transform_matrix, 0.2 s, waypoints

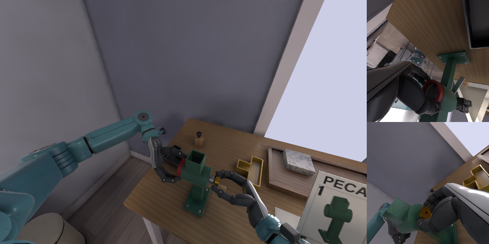R 431 55 149, -3 100 0, 99 3 -11, 34, tips 15 22 124, 21 71 125, 4 71 125. L 428 180 148, 3 -100 0, 78 2 62, 53, tips 15 -12 124, 22 -80 126, 4 -80 125. Base. Head 27 36. Camera 169 40 542, 73 37 -58, 45 -89 0
right matrix: 0.105 0.994 -0.034 0.431 0.007 0.034 0.999 0.055 0.994 -0.105 -0.004 0.149; gripper: 0.034; thumb: 0.015 0.022 0.124; index: 0.021 0.071 0.125; middle: 0.004 0.071 0.125
left matrix: 0.622 0.782 0.027 0.428 0.018 0.020 -1.000 0.180 -0.782 0.623 -0.002 0.148; gripper: 0.053; thumb: 0.015 -0.012 0.124; index: 0.022 -0.080 0.126; middle: 0.004 -0.080 0.125
base: 0.000 0.000 0.000
head: 0.467 0.621

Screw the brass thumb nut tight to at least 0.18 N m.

right matrix: 0.107 0.994 -0.034 0.432 0.005 0.034 0.999 0.055 0.994 -0.108 -0.001 0.148; gripper: 0.033; thumb: 0.015 0.022 0.125; index: 0.021 0.070 0.125
left matrix: 0.620 0.784 0.024 0.430 0.016 0.019 -1.000 0.178 -0.785 0.620 -0.001 0.148; gripper: 0.037; thumb: 0.017 -0.034 0.121; index: 0.020 -0.067 0.124; middle: 0.005 -0.071 0.123
base: 0.000 -0.001 0.000
head: 0.454 0.620
